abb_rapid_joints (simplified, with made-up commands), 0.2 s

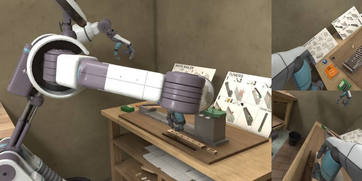R joints 109 54 -98 110 113 -48 -53, 605 -109 55, -2 7 -100, -8 99 7, 7, tips 24 39 134, 26 79 135, 9 54 92. L joints 114 97 -66 121 85 -73 26, 562 517 352, 1 0 -100, -100 0 0, 42, tips 22 -16 147, 21 -101 148, 9 -55 93. Torso joints 425. Base. Camera -19 -1274 566, 33 92 -23, 94 -35 -4
T_ROB_R: MoveAbsJ [109.2,54.5,-98.3,110.2,112.5,-47.7,-53.2], v10, fine, tool0;
T_ROB_R: g_MoveTo 7.0;
T_ROB_R: Set_thumb [24.2,38.8,133.5];
T_ROB_R: Set_index [26.1,78.6,135.2];
T_ROB_R: Set_middle [8.9,53.9,92.3];
T_ROB_L: MoveAbsJ [114.3,97.1,-66.5,121.2,84.9,-72.6,26.1], v10, fine, tool0;
T_ROB_L: g_MoveTo 41.6;
T_ROB_L: Set_thumb [21.8,-15.6,146.8];
T_ROB_L: Set_index [21.5,-100.6,148.4];
T_ROB_L: Set_middle [8.9,-54.6,92.8];
Set_torso [424.7];
Set_base [0.0,0.0,0.0];

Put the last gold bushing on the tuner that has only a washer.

T_ROB_R: MoveAbsJ [108.7,54.4,-98.3,110.2,112.0,-47.2,-53.2], v30, fine, tool0;
T_ROB_R: Set_thumb [24.3,38.6,133.6];
T_ROB_R: Set_index [26.1,78.6,135.1];
T_ROB_R: Set_middle [8.9,53.7,92.2];
T_ROB_L: Set_thumb [20.9,-16.4,146.6];
T_ROB_L: Set_index [21.4,-100.5,148.4];
T_ROB_L: Set_middle [8.9,-54.6,92.3];
